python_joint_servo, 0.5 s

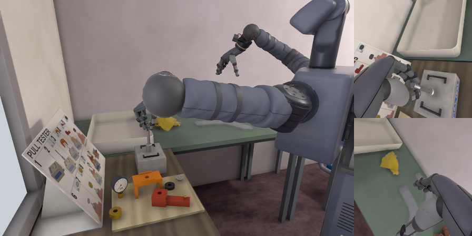R joints 112 46 -75 112 81 -98 63, 499 -169 366, 0 0 -100, 100 0 0, 96, tips 15 -12 123, 21 106 124, 4 106 125, -13 107 122, -28 104 102. L joints 115 64 -113 112 67 -68 66, 552 316 190, -1 0 -100, -97 -22 1, 9, tips 15 -35 124, 24 -59 125, 5 -59 125, -10 -42 58, -22 -41 52. Torso joints 603. Base. Camera -125 812 505, 68 -66 -32, -70 -71 -1
right.servo_j([1.946, 0.807, -1.305, 1.947, 1.422, -1.703, 1.106])
right.gripper.move(0.096)
right.move_thumb(0.015, -0.012, 0.123)
right.move_index(0.021, 0.106, 0.124)
right.move_middle(0.004, 0.106, 0.125)
right.move_ring(-0.013, 0.107, 0.122)
right.move_little(-0.028, 0.104, 0.102)
left.servo_j([2.008, 1.125, -1.970, 1.963, 1.164, -1.195, 1.153])
left.gripper.move(0.009)
left.move_thumb(0.015, -0.035, 0.124)
left.move_index(0.024, -0.059, 0.125)
left.move_middle(0.005, -0.059, 0.125)
left.move_ring(-0.010, -0.042, 0.058)
left.move_little(-0.022, -0.041, 0.052)
torso.move(0.603)
base.move(0.000, 0.000, 0.000)

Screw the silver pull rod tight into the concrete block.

left.servo_j([1.979, 0.990, -1.950, 1.937, 1.116, -1.483, 1.629])
left.move_ring(-0.010, -0.042, 0.060)
left.move_little(-0.022, -0.039, 0.054)
